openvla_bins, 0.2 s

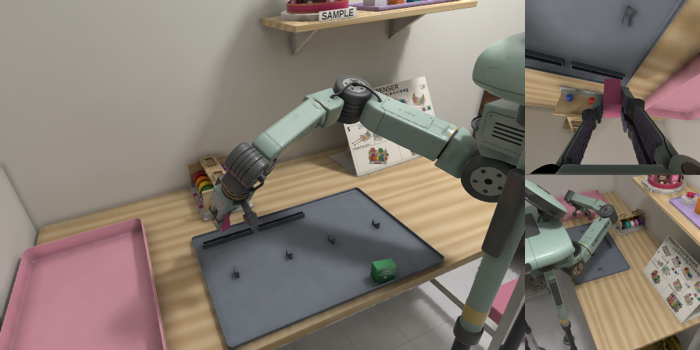R -104 103 872, -30 50 81, -77 37 -52, 24. Base. Camera 668, -7 -86 -51

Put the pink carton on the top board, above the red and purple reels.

119 104 155 127 134 132 31 128 128 128
